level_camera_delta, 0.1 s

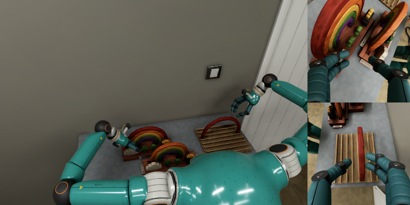R 456 828 940, -57 81 -11, -20 0 98, 29, tips 0 -24 146, 12 23 147, -12 23 147. L -103 902 755, 55 81 21, 63 -23 -74, 40, tips 0 29 146, 12 -28 147, -12 -28 147. Base. Camera 1016, 0 63 78, 100 1 0

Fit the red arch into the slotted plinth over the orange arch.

R504501502500500499499t500500500i500500500m500500500 L500500500500500500501t500500500i500500500m500500500
